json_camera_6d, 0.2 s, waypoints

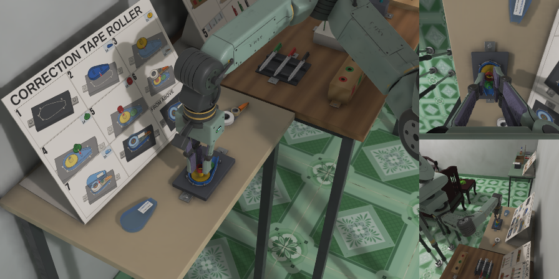R -19 50 1249, 0 71 71, -86 -36 36, 16. Camera 1755, -1 -70 -71
{"arm": {"position": [-0.019, 0.050, 1.249], "rotation": [-0.513, 0.609, -0.605, -0.858, -0.361, 0.365], "gripper": 0.016}}

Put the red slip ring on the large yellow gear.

{"arm": {"position": [-0.019, 0.054, 1.253], "rotation": [-0.513, 0.609, -0.605, -0.858, -0.361, 0.365], "gripper": 0.014}}
